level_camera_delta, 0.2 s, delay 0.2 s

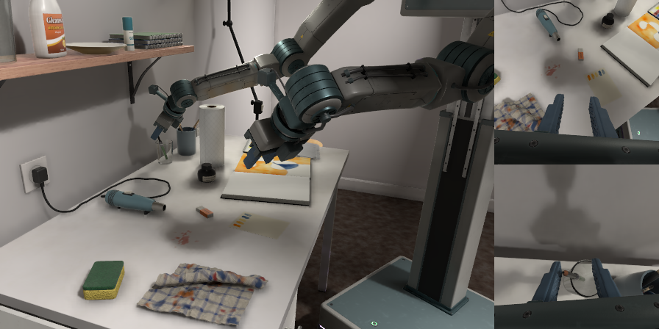R -299 379 1335, -52 73 45, 27 -36 89, 40. L 28 254 723, -35 71 60, 83 -7 56, 34. Camera 501, 1 35 94, 100 -2 0

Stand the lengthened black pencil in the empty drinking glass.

R512482489500500500500 L500500500
